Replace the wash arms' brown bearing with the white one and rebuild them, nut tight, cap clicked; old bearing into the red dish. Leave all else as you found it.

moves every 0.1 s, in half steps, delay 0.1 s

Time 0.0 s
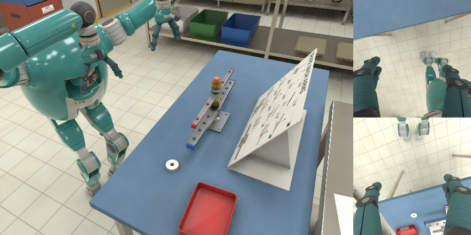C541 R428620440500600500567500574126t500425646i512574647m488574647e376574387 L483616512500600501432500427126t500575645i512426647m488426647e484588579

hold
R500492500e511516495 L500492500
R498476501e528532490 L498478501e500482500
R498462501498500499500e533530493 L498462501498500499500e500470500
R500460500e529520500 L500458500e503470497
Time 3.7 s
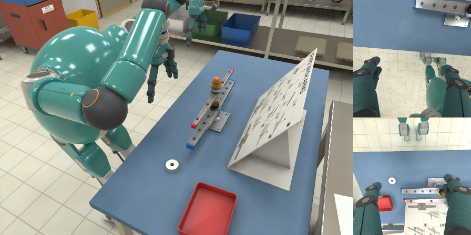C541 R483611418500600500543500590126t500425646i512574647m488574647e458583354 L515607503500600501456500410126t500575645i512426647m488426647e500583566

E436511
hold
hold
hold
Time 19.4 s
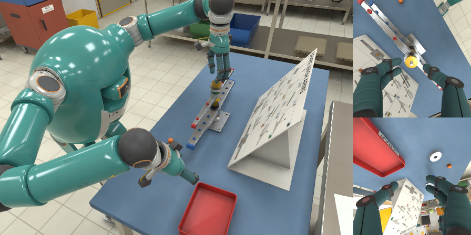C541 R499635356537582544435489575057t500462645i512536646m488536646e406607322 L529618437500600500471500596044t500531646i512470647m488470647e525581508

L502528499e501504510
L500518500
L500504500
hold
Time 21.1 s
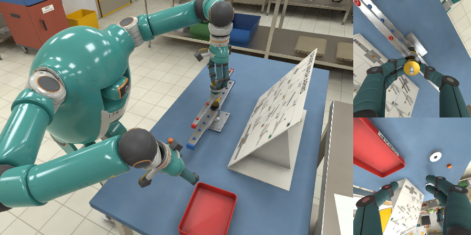C541 R500635356537582544435489575057t500462645i512536646m488536646e406607322 L529623437500600500461499592024t500522645i512481645m488480646e526582508

L501498497498400501500t500473487i500518493m500521492
L502498499499384498500t500473486m500523490e495484504
L503498501500380500500t500471485i500517493m500526489
L503496501500378500500t500471486
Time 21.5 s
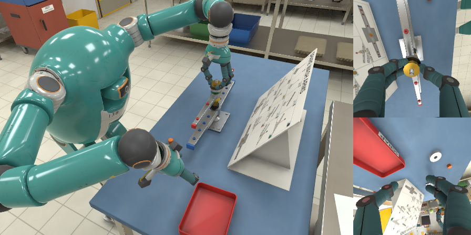C541 R500635355537582544435489575057t500462645i512536646m488536646e406607322 L529623436500600500412500548021t500520644i512484645m488479646e525580509

L503496501500378500500e493478504
L501496502498380501500
L501496502498380501500
L499496503500380500500
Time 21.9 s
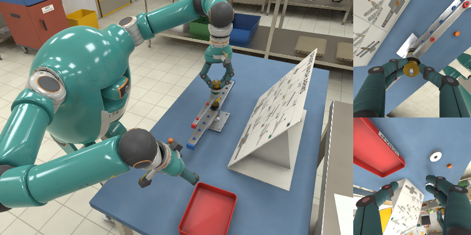C541 R500635355537582544435489575057t500462645i512536646m488536646e406607322 L530623436500600500412500452021t500520644i512484645m488479646e524576509

L499496503500380500500
L499496503498380501500e493482504
L496496501498382501500
L496496501498382501500
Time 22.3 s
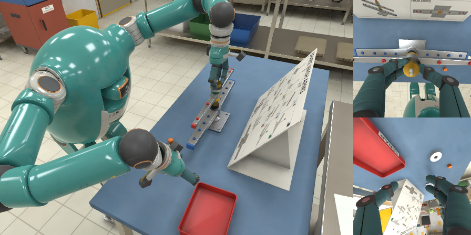C541 R500635355537582544435489575057t500462645i512536646m488536646e406607322 L530623436500600500471500404021t500520644i512484645m488479646e523573510

L496496499498380501500e491478505
L496496499498380501500
L495496497498382501500
L497496497498382501500
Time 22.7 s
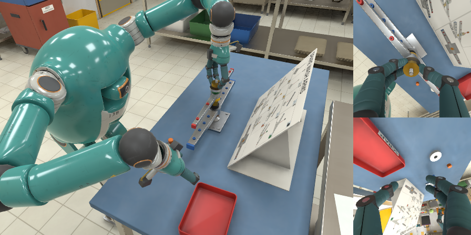C541 R500635356537582544435489575057t500462645i512536646m488536646e406607322 L530623437500600500555500417021t500520644i512484645m488479646e521570510

L497496497497380499500e489476499
L496496495497380499500t500473487i500519492m500527489
L498496494497380499500
L500496494497382499500
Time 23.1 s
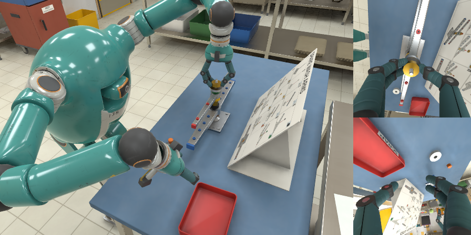C541 R500635356537582544435489575057t500462645i512536646m488536646e406607322 L530623438500600501599500489021t500520644i512484645m488479646e519566510

L500496494497382499500e487476498
L502496493497380499500
L505496494497380499500
L505496494497380499500
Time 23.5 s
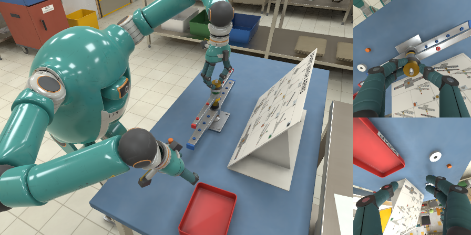C541 R499635356537582544435489575057t500462645i512536646m488536646e406607322 L529623438499600501564500577021t500520644i512484645m488479646e517562510

L505496496497388499500
L507496496499428498500
hold
hold
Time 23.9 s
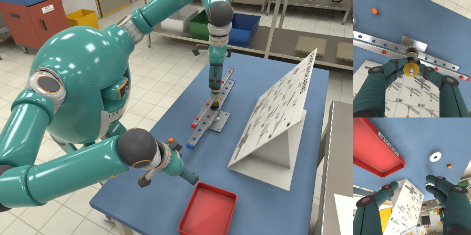C541 R499635355537582544435489575057t500462645i512536646m488536646e406607322 L529623437499600501516499599021t500520644i512484645m488479646e516559510

hold
L508496498t500485495i500509497m500514496
L506496498499502498500t500501500i500501500m500501500
L506496498499506498500t500501500i500499500m500499500
L506498498500518500500t500502500i500497500m500497500e497496499
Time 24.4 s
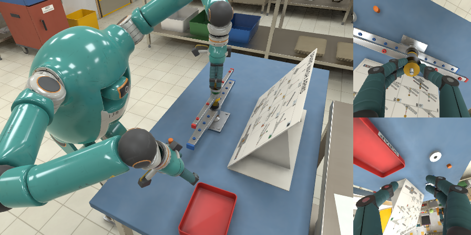C541 R500635355537582544435489575057t500462645i512536646m488536646e406607322 L529623437500600500519500598026t500523645i512482646m488478647e516559510

L506498498500558500500t500502500i500496500m500496500
L504498499500598500500t500505500i500492500m500495500
L502500499502614499500t500505500i500491500
L502502499502618499500i500494500
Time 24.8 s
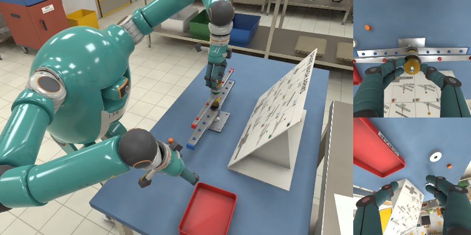C541 R500635355537582544435489575057t500462645i512536646m488536646e406607322 L530622437500600500578500562038t500528645i512474646m488473647e517562510

L499502498502618499500t500501500e509516501
L502500499500618500500
L500498500502620499500
L502502499502620499500
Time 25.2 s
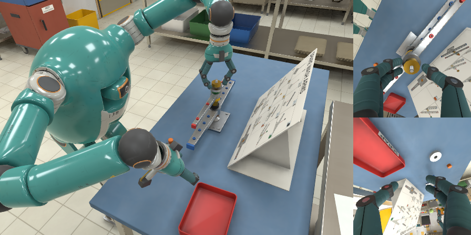C541 R500635355537582544435489575057t500462645i512536646m488536646e406607322 L530622437501600500598499479039t500529645i512472646m488473647e519566510

L499500498503618501500e508516498
L499500498502618499500
L497500499500620500500
L498500501500618500500e506514500
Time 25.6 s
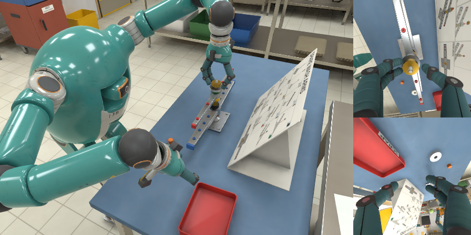C541 R500635355537582544435489575057t500462645i512536646m488536646e406607322 L530622436500600500555500417039t500529645i512472646m488473647e521570510

L500500500502618499500
L497500499502618499500
L497502499503618501500
L500500500500620500500e505512496
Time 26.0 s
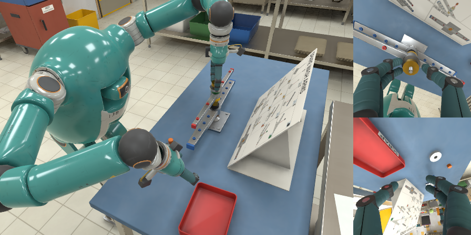C541 R500635355537582544435489575057t500462645i512536646m488536646e406607322 L529622436500600500471500404039t500529645i512472646m488473647e523574509

L500500500500620500500
L498500501500618500500
L499502503502618499500
L501500502502618499500e504514501
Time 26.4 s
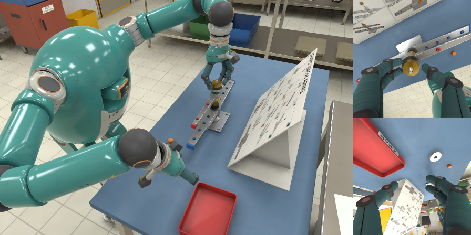C541 R500635355537582544435489575057t500462645i512536646m488536646e406607322 L529622437500600500408500462039t500529645i512472646m488473647e524577509

L498500501502618499500
L500500500500620500500
L501500502501620502500e504512499
L501500502502618499500
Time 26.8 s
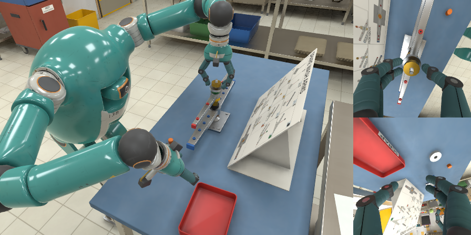C541 R500635355537582544435489575057t500462645i512536646m488536646e406607322 L529623437500600500412500548039t500529645i512472646m488473647e525580509

L500500500502618499500
L500502500502610499500
L502500499500570500500
L500500500500526500500
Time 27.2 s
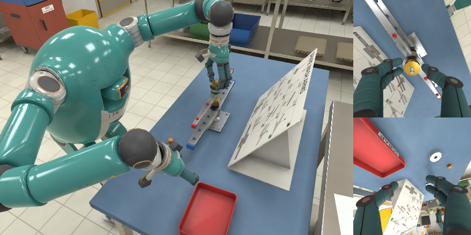C541 R500635355537582544435489575057t500462645i512536646m488536646e406607322 L530623437500600500468500595039t500529645i512472646m488473647e526583508

hold
hold
L500500500500496500500t500496500i500503500m500504500
L500500500500494500500t500495500i500504500m500505500
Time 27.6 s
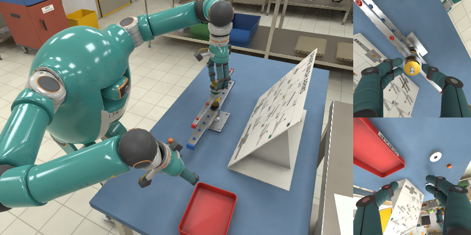C541 R500635355537582544435489575057t500462645i512536646m488536646e406607322 L529622437500600500467500594038t500528645i512473646m488473647e526583508

L500500500500490500500m500505500
L500500500500480500500t500495500i500504500m500505500e499492503
L500500500500442500500t500501500i500504501m500504500
L500500500498404501500
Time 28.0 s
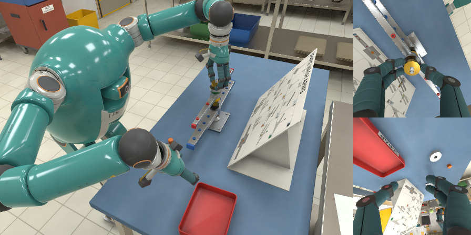C541 R500635355537582544435489575057t500462645i512536646m488536646e406606322 L529622437500600500447500585029t500524646i512477646m488479647e525582508

L500500500498386501500t500498500i500499500m500501500e495484504
L498500501500382500500t500488497i500506498m500508498
L497498499500380500500t500478492i500513495m500515495
L499500498498380501500t500475489i500517493m500520492
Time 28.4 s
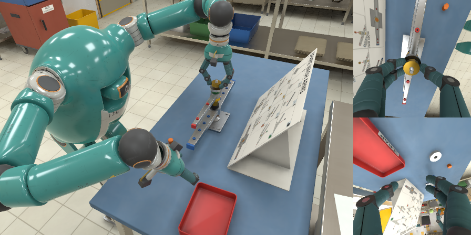C541 R500635355537582544435489575057t500462645i512536646m488536646e406606322 L529622437500600500401500515024t500521645i512480646m488479647e525579509

L501500497498382501500t500482493i500512496m500517494e494482506
L502498499498382501500t500481493i500513496m500519493
L502498499500380500500t500482494i500512497m500518494
L502498499500380500500t500483493i500511496m500517494
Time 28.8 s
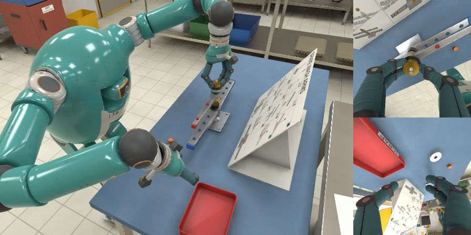C541 R500635355537582544435489575057t500462645i512536646m488536646e406607322 L530622436500600500434500425023t500521645i512481646m488480647e523576509

L500498500499382498500t500484494i500510497m500516495
L500500500497382499500t500486495i500509497m500513496e492480502
L500500500498380501500t500487495i500508497
L500498500498380501500t500489496i500506498m500512496
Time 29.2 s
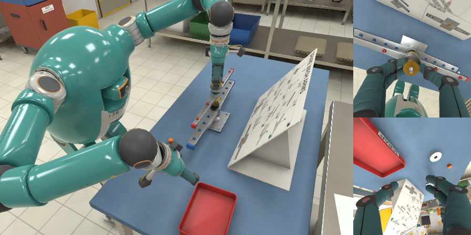C541 R500635355537582544435489575057t500462645i512536646m488536646e406607322 L530622437500600500516500401024t500521645i512481646m488479647e522572510

L500498500498382501500t500491497i500505499m500511497
L499500498500382500500t500489496i500506498m500512496e491480499
L499498498500380500500t500488496i500507498m500513496
L499498498497380499500
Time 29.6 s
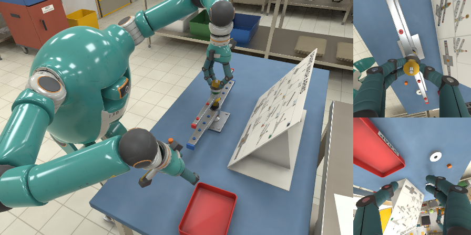C541 R500635356537582544435489575057t500462645i512536646m488536646e406607322 L530622437500600500580500440024t500521645i512480646m488479647e520568510

L499500498497380499500
L499498498498382501500e489478499
L499498498498382501500
L499498498497380499500
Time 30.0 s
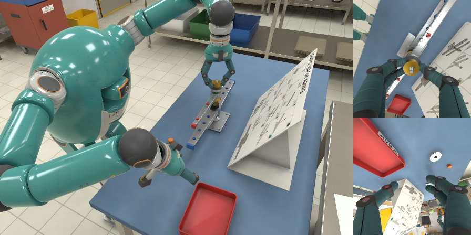C541 R500635356537582544435489575057t500462645i512536646m488536646e406607322 L530622437500600500594500535024t500521645i512481646m488480647e519564510

L499498498497380499500
L499498496498382501500e488478495
L499498496498382501500
L501498497500388500500
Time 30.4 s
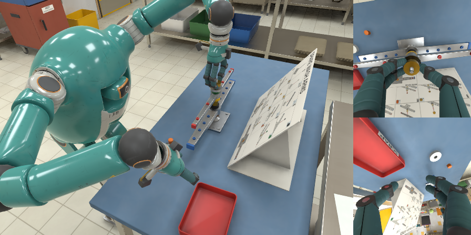C541 R500635356537582544435489575057t500462645i512536646m488536646e406607322 L529622437500600500533500594024t500522645i512481646m488480647e516560510

L501498497500430500500t500488496i500505498m500511496
L501498497499474498500
Lt500489496m500510497
hold
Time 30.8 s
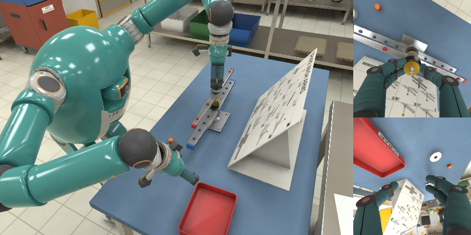C541 R500635355537582544435489575057t500462645i512536646m488536646e406607322 L529622437500600501512499599025t500522646i512481646m488480647e515559510

Lt500491497i500504499m500508498
Lt500497499i500501500m500503499
L501500497500504500500t500501500i500499500m500499500
L501500497500508500500t500502500i500498500m500498500
L502500499500520500500t500503500i500496500m500496500
L502500499500558500500t500503500i500495500m500495500
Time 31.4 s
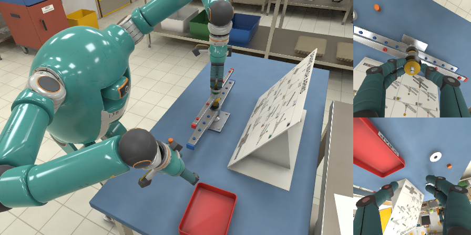C541 R500635355537582544435489575057t500462645i512536646m488536646e406607322 L529622437500600500520500598030t500526646i512479646m488478647e516559509

L502500499500596500500e507512502
L502502499503616501500i500498500m500497500
L502500499502620499500i500498501
L500500500502618499500
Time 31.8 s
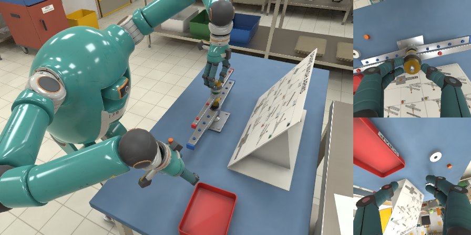C541 R500635355537582544435489575057t500462645i512536646m488536646e406607322 L530622437500600500583500555036t500527646i512475646m488474647e518563510

L500500500502618499500
L500500500502620499500i500499500e508516499
L502500499500620500500
L500500500501620502500
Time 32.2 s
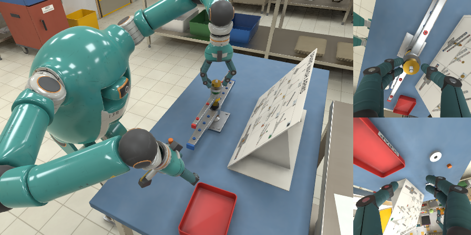C541 R500635355537582544435489575057t500462645i512536646m488536646e406607322 L530622437500600500592500460037t500528646i512474647m488473647e520567510

L500502500503618501500e508516498
L499502498502618499500
L497500499500620500500
L497500499500620500500
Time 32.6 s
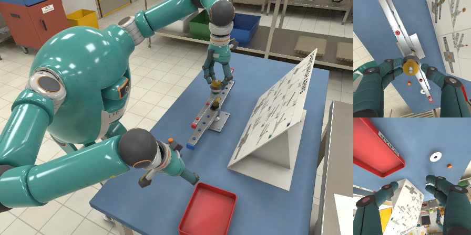C541 R500635355537582544435489575057t500462645i512536646m488536646e406607322 L530622436500600500537500407037t500528646i512474647m488473647e522571510

L498500501502620499500e506514498
L498500501502620499500
L498500501500620500500
L498502501500618500500e504512501
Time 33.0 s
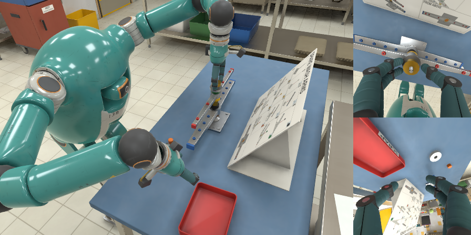C541 R500635355537582544435489575057t500462645i512536646m488536646e406607322 L529622437500600500442500419037t500528646i512474647m488473647e523575510

L498500501502618499500
L500498500502620499500
L500500500500620500500
L501502502500618500500e504510499
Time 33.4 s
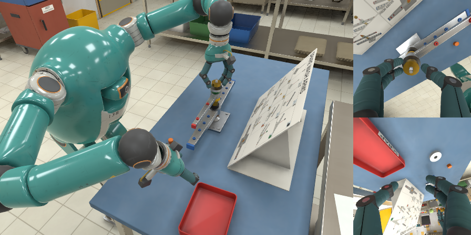C541 R500635355537582544435489575057t500462645i512536646m488536646e406607322 L529622437500600500400500494037t500528646i512474647m488473647e524578509

L501500502502618499500
L500500500502620499500
L500502500503620501500
L501500502501618502500
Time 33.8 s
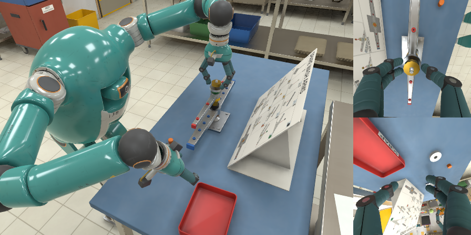C541 R500635355537582544435489575057t500462645i512536646m488536646e406607322 L529622437500600500432500573037t500528646i512474647m488473647e525581509

L501500502500612500500e502508499
L500500500500570500500
L500500500500526500500
hold
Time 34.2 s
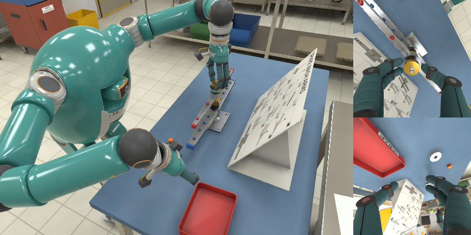C541 R500635355537582544435489575057t500462645i512536646m488536646e406607322 L529622437500600500469500595037t500528646i512474647m488473647e526582509

hold
L500500500500496500500t500495500i500504500m500505500
L499500498500492500500t500494500i500505500m500506500
L499500498500490500500t500494500i500505500
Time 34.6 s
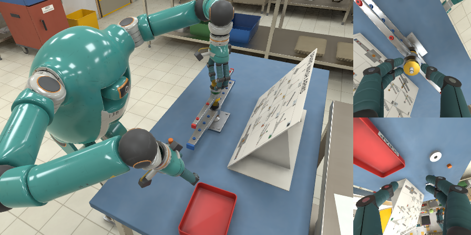C541 R500635355537582544435489575057t500462645i512536646m488536646e406607322 L529622437500600500466500594031t500524646i512476647m488477647e526582509

L500500500500480500500t500498500i500501500m500501500
L500500500500442500500t500494498i500503499m500503499
L499500498500404500500t500488495i500507497m500508497
L499498496500386500500t500485494i500510497m500510496
